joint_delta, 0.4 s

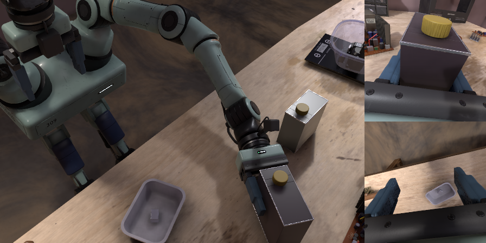R joints -86 14 -79 70 -7 100 8, 314 -184 266, 0 0 -100, 6 100 0, 94. L joints 1 62 20 48 93 19 42, 716 6 63, 83 -55 -10, -56 -83 0, 60. Torso joints 274. Camera 836 -399 724, -46 49 -74, 72 69 1

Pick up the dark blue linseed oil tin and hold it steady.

R562614472495625466803500 L603348563807638569300490
